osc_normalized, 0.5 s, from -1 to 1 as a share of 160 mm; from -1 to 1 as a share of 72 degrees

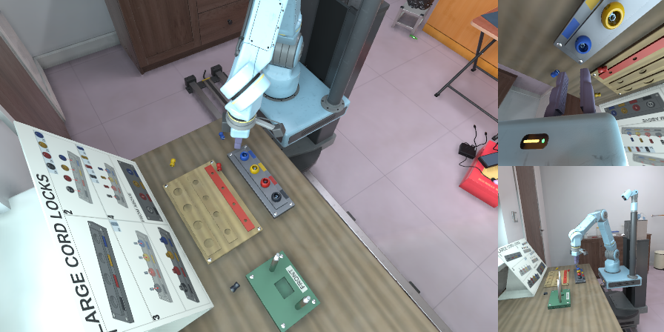R 431 284 74, 5 -5 -100, 55 84 -1, 20. Base. Camera 682 671 695, -32 -43 -85, -83 55 4

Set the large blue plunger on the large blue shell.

[0.041, -0.198, -0.037, -0.162, -0.128, -0.477, 0.44, 0.000, 0.000, 0.000]
